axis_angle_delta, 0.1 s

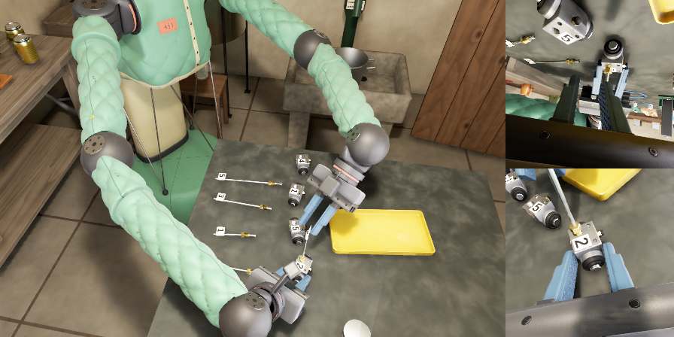R 1021 -403 27, -9 83 -54, 99 11 0, 32. L 983 -321 90, -5 -74 -67, 100 -7 0, 24. Camera 1232 -762 786, -47 50 -73, 73 69 0

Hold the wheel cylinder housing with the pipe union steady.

right position: -0.1 0.0 -0.1; rotation: -0.90 0.33 -0.28 0.2; gripper: 2.3
left position: 0.0 -0.1 0.0
